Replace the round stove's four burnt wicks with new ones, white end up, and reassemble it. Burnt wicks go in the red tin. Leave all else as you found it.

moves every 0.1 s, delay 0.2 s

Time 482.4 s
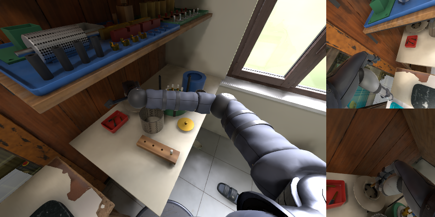C546 R454599369480587545465450580003t515537625i524556626m506555626r490542556l478542551e553576326 L389538266500600500523500403096t515512623i521394624m504394625r487393622l472396602e365550199 E487546

R463530483507506502500
R470534486506505501500
R479536490505504501500e471517481
R489531494504503501500e482513485
R496523497502502501500e490510490
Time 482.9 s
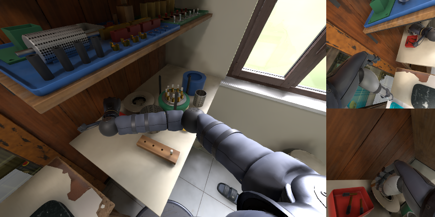C546 R432614360483579558477439576003t515537625i524556626m506555626r490542556l478542551e528586317 L389538266500600500524500403096t515512623i521394624m504394625r487393622l472396602e366550199 E487546

R499513499501501501500
R500504500
hold
hold
R501509500
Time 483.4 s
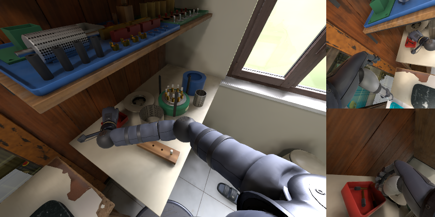C546 R429624358484576562481436574003t515537625i524556626m506555626r490542556l478542551e522591312 L389538266500600500523500403096t515512623i521394624m504394625r487393622l472396602e365550199 E487546

R500518500t500507497i499495498m500496498
R500521500t500502499i500498499m500499499
R500518500t500499500i500501500m500501500
R500510500t500498500i500503500m500502500
R500502500t500497500i500504500m500503500
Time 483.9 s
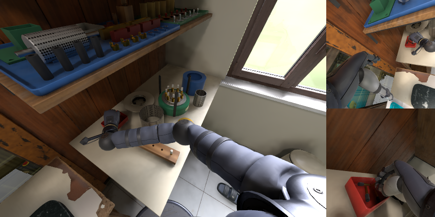C546 R429632358484577562481436574005t515536624i524556625m507555626r490542556l478542551e521594309 L389538266500600500523500403096t515512623i521394624m504394625r487393622l472396602e365550199 E487546

R501500500t500496500i500504500m500504500
Rt500493500i500507500m500509500r500500503l500498504
Rt500495500r500499504l500499503
Rr500500505l501498506
Rm500501500r500500504l500500503
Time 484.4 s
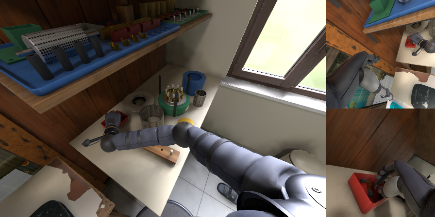C546 R429633358484577562481436574018t515530625i524563626m507563626r490542558l478541553e521595309 L389538266500600500523500403096t515512623i521394624m504394625r487393622l472396602e365550199 E487546

Rr500500504l500500503
R501496497r500500502l500500502
R502491493r500500502
R503488492499499500500
R503487493498497499500r500499501l501500501
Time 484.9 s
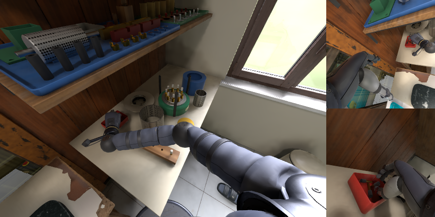C546 R429632357484577562481436574023t515528624i524566625m507565626r490542563l478540558e522594309 L389538266500600500523500403096t515512623i521394624m504394625r487393622l472396602e365550199 E487546

R507486494496494498500r500499501
R513483493492489497500
R522482491490486497500r500499501l500499501
R529483488491484496500
R534487484491483495500
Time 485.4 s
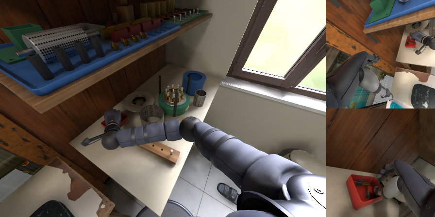C546 R433625353480581555472442576023t515528624i524566625m507565626r490541565l479540559e530592314 L389538266500600500523500403096t515512623i521394624m504394625r487393622l472396602e366550199 E487546

R539489482492483495500e554483513
R543492481492483495500e557480510
R547496481493483495500e560479505
R550498480493483495500e561477499
R551499479494483494500e560475494
